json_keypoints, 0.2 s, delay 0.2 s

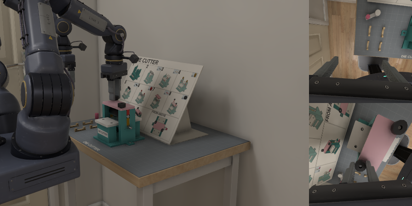R 416 -21 147, -1 1 -100, -93 -36 0, 26. L 339 199 170, 0 -1 -100, -10 -99 1, 110. Base. Camera -352 -1029 422, 67 70 -23, 72 -69 1
{"right": {"points": [416.6, -21.4, 266.8, 437.4, -12.3, 146.7, 394.3, -28.9, 146.9]}, "left": {"points": [339.3, 200.1, 290.1, 332.5, 134.7, 170.7, 345.8, 263.6, 169.6]}, "base": [0.0, 0.0, 0.000]}

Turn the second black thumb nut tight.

{"right": {"points": [415.9, -20.0, 267.2, 448.3, -19.5, 147.2, 384.1, -20.7, 147.1]}, "left": {"points": [339.0, 200.4, 290.0, 332.2, 135.1, 170.5, 345.5, 263.9, 169.5]}, "base": [0.1, -0.1, 0.000]}
